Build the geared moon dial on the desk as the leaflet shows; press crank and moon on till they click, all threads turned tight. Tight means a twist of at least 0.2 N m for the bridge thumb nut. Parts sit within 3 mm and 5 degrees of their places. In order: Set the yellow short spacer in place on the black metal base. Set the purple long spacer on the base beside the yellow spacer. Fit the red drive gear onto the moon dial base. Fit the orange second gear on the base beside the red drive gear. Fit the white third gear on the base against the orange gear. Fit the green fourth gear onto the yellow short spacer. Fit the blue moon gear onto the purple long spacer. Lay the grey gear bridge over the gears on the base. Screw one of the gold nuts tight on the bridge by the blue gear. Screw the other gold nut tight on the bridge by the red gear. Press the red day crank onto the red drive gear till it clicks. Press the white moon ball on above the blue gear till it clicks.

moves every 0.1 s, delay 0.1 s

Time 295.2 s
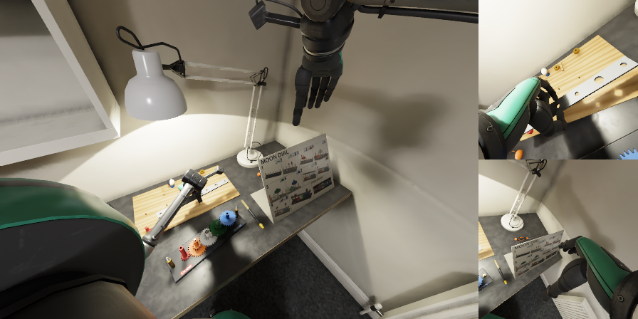C538 R537539343501600499547501588096t515488623i521606624m504606625r487607622l472604602e583505259 L451640361500600500561500421013t517473607i517435608m506455562r490457556l478458550e427606265

L520494450499496500500e501501469
L520494454499497500500e503500472
L517498461t499495498i502508496
L513505470499499500500
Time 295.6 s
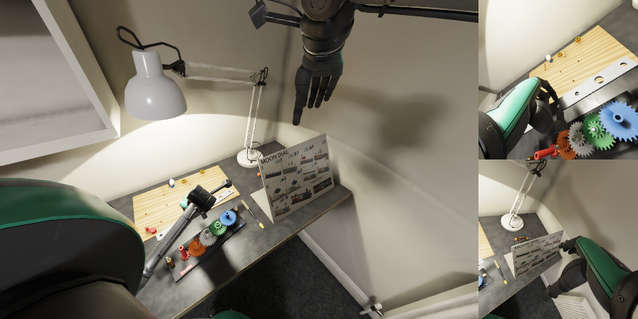C538 R537539343501600499547500588096t515488623i521606624m504606625r487607622l472604602e583505259 L459637340500600500566500424013t517473607i517435608m506455562r490457556l478458550e427607252

L509509481
L504508492
L501505498
hold
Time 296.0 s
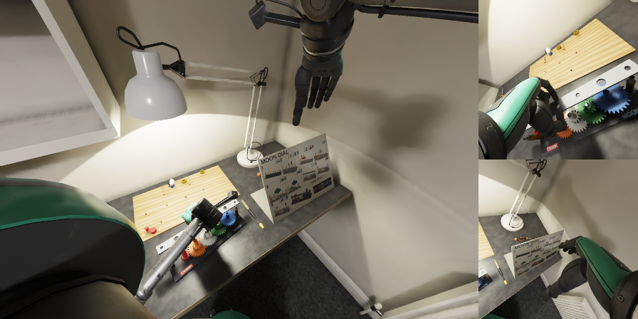C538 R537539343501600499547500588096t515488623i521606624m504606625r487607622l472604602e583505259 L463640332500600500566500425013t516473607i518435608m506455562r490457556l478458550e427606246

hold
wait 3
L501501499
L501502498500500499500
L502503497501499499500
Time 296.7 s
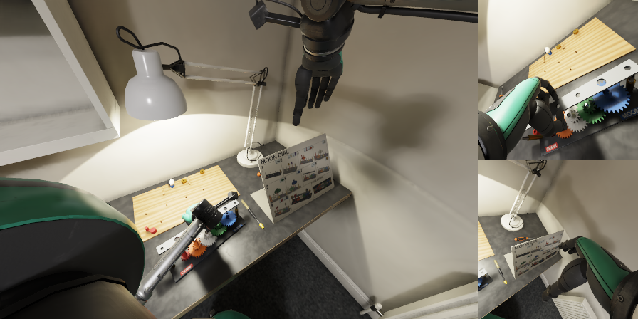C538 R537539343501600499547500588096t515488623i521606624m504606625r487607622l472604602e583505259 L463641331500600499566500425013t516473607i518435608m506455562r490457556l478458550e428606245

L502503497501499498500
L503503496501499498500
L502503496500499498500
L502503496500499498500
